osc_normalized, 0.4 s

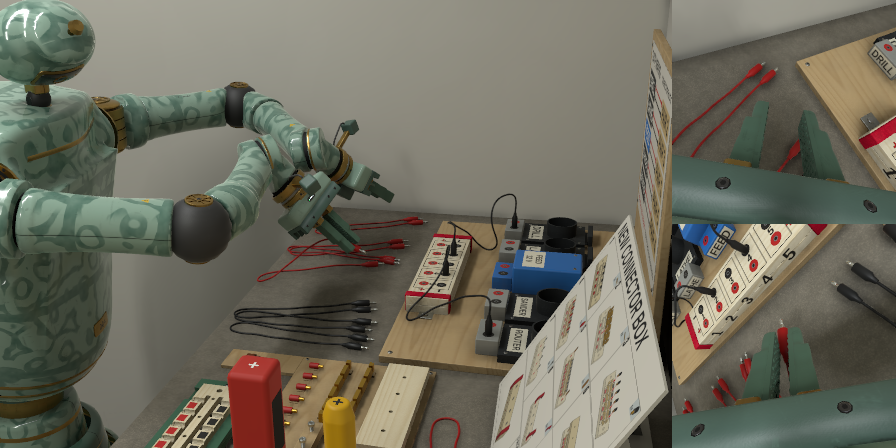R 581 105 94, 69 5 -72, -43 -77 -47, 9. L 623 352 102, 60 55 -58, 67 -74 -1, 28. Base. Camera 720 -1242 625, -11 93 -34, 99 11 -3

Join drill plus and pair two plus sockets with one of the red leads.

[0.146, -0.083, 0.158, 0.626, 0.322, -0.359, 1.00, -0.010, -0.051, -0.017, -0.001, 0.001, 0.028, 0.49, 0.000, 0.000, 0.000]
